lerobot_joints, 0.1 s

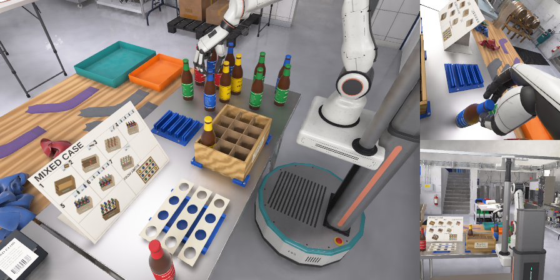R joints 2 15 102 26 50 -85, 651 91 225, -1 0 -100, 71 70 -1, 34, tips 21 39 176, 34 94 178, 9 94 178, -14 57 94, -30 55 84. Torso joints 521. Base. Camera 137 1034 859, 34 -61 -71, -88 -48 0
{"j1.pos": 2.0, "j2.pos": 15.3, "j3.pos": 102.1, "j4.pos": 26.3, "j5.pos": 50.2, "j6.pos": -84.6, "grip.pos": 25, "thumb_x.pos": 21.4, "thumb_y.pos": 38.8, "thumb_z.pos": 176.3, "index_x.pos": 33.8, "index_y.pos": 94.2, "index_z.pos": 177.7, "middle_x.pos": 8.6, "middle_y.pos": 93.8, "middle_z.pos": 177.9, "ring_x.pos": -14.1, "ring_y.pos": 56.9, "ring_z.pos": 93.9, "little_x.pos": -30.2, "little_y.pos": 55.4, "little_z.pos": 84.4, "t1.pos": 521.5, "forward.pos": 0.0, "left.pos": 0.0, "turn_left.pos": 0.0}

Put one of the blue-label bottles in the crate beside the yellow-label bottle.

{"j1.pos": 2.1, "j2.pos": 16.0, "j3.pos": 103.5, "j4.pos": 28.5, "j5.pos": 48.2, "j6.pos": -86.3, "grip.pos": 24, "thumb_x.pos": 21.3, "thumb_y.pos": 40.5, "thumb_z.pos": 175.8, "index_x.pos": 33.8, "index_y.pos": 93.0, "index_z.pos": 177.2, "middle_x.pos": 8.6, "middle_y.pos": 92.9, "middle_z.pos": 177.4, "ring_x.pos": -14.2, "ring_y.pos": 57.1, "ring_z.pos": 93.1, "little_x.pos": -30.1, "little_y.pos": 55.8, "little_z.pos": 84.3, "t1.pos": 521.6, "forward.pos": 0.0, "left.pos": -0.1, "turn_left.pos": 0.0}
